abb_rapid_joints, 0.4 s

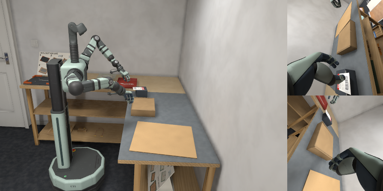R joints 127 79 56 123 40 2 -102, 475 -265 172, 35 -6 -94, 60 78 18, 0, tips 12 36 104, 19 42 105, 3 41 105, -11 42 102. L joints 158 40 -10 125 -15 0 -88, 474 256 169, 36 3 -93, -59 78 -20, 32, tips 13 -17 105, 20 -61 106, 5 -62 105, -9 -34 56. Torso joints 741. Base. Camera 382 -1721 831, 12 92 -38, 99 -11 5
T_ROB_R: MoveAbsJ [127.5,79.0,56.4,123.4,40.0,1.6,-102.2], vmax, fine, tool0;
T_ROB_R: g_MoveTo 0.0;
T_ROB_R: Set_thumb [11.8,36.0,103.6];
T_ROB_R: Set_index [18.7,42.4,105.3];
T_ROB_R: Set_middle [2.9,41.3,105.1];
T_ROB_R: Set_ring [-10.8,41.8,102.1];
T_ROB_L: MoveAbsJ [158.1,40.1,-10.0,124.9,-14.9,0.1,-88.5], vmax, fine, tool0;
T_ROB_L: g_MoveTo 31.6;
T_ROB_L: Set_thumb [12.7,-17.4,104.7];
T_ROB_L: Set_index [19.7,-61.4,105.6];
T_ROB_L: Set_middle [5.1,-61.7,105.2];
T_ROB_L: Set_ring [-8.6,-33.7,55.8];
Set_torso [740.7];
Set_base [0.0,0.0,0.0];

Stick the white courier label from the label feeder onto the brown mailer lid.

T_ROB_R: MoveAbsJ [127.4,78.9,56.4,123.2,39.9,1.6,-102.2], vmax, fine, tool0;
T_ROB_R: Set_thumb [12.7,38.4,102.9];
T_ROB_R: Set_index [18.3,40.9,104.5];
T_ROB_R: Set_middle [2.9,40.9,104.9];
T_ROB_R: Set_ring [-10.8,42.4,102.0];
T_ROB_L: MoveAbsJ [157.9,40.0,-9.8,124.7,-14.9,0.0,-88.4], vmax, fine, tool0;
T_ROB_L: g_MoveTo 31.8;
T_ROB_L: Set_thumb [13.0,-17.2,104.6];
T_ROB_L: Set_middle [5.1,-61.9,105.3];
T_ROB_L: Set_ring [-8.6,-33.7,55.9];
Set_base [-15.2,-5.2,1.0];
